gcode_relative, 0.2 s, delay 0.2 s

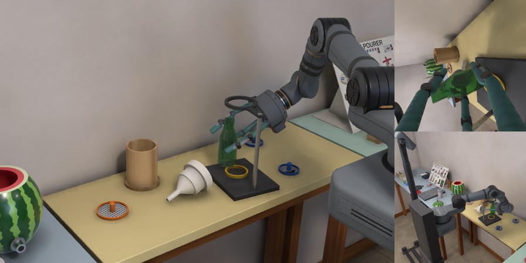R 665 7 104, 24 83 -50, 51 -55 -66, 70. Base. Camera -462 985 813, 72 -56 -41, -61 -79 3

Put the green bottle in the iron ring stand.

G91 G1 X-5.6 Y-2.0 Z-6.6 A0.0 B0.0 C0.0 S60.0
